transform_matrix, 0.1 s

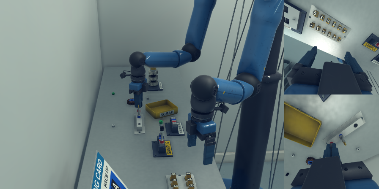R 481 -109 75, 0 0 -100, 70 71 0, 7. L 451 420 149, 0 0 -100, 0 -100 0, 94. Base. Camera 886 1144 735, -29 -86 -42, -94 33 -2
right matrix: -0.711 0.703 0.002 0.481 0.703 0.711 -0.001 -0.109 -0.002 0.000 -1.000 0.075; gripper: 0.007
left matrix: 1.000 0.000 -0.001 0.451 0.000 -1.000 0.000 0.420 -0.001 0.000 -1.000 0.149; gripper: 0.094
base: 0.000 0.000 0.000

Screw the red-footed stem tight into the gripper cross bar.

right matrix: -0.776 0.630 0.002 0.466 0.630 0.776 0.000 -0.085 -0.002 0.001 -1.000 0.093; gripper: 0.000
left matrix: 1.000 0.000 0.000 0.451 0.000 -1.000 0.000 0.420 0.000 0.000 -1.000 0.149
